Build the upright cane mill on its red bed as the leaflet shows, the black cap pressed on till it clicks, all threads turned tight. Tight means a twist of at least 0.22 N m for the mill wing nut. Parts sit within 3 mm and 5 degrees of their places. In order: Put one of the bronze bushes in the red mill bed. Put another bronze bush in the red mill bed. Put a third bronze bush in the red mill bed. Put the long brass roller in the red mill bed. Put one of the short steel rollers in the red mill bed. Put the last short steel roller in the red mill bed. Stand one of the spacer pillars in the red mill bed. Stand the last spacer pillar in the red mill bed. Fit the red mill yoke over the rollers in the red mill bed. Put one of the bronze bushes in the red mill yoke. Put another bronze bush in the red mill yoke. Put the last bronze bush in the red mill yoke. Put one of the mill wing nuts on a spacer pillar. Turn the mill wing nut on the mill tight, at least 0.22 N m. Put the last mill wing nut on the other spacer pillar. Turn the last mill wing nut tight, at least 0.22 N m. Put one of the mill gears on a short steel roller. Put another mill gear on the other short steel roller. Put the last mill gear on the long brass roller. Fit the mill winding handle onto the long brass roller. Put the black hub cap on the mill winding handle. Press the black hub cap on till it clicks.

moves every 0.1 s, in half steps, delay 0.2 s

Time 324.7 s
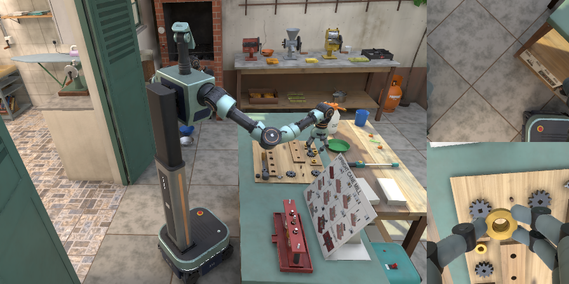C532 R630726576496600496400496508021t500482644i512520646m488520646e561687548 L476714797534590527563500422126t500575645i512426647m488426647e392684740

B500500499
B495496491
Rt500529485i500474488m500474488 B487488477
R497498493502500501500 B476479460
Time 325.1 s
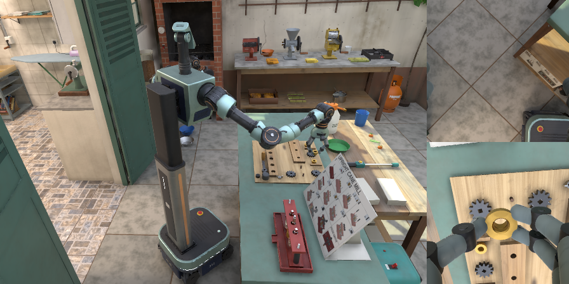C532 R630726575496600496400496508021t500482644i512520646m488520646e561687548 L477714798534590527563500422126t500575645i512426647m488426647e392684740

B467472447
B460466435
B457464430
B456464428
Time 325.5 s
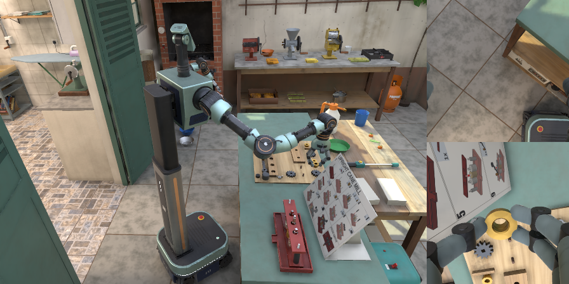C532 R618726532495600497403495523021t500482644i512520646m488520646e546687515 L500714775538590522551500414126t500575645i512426647m488426647e407683731

B458465430
B463469439
B470475449
R498498506 B479483465
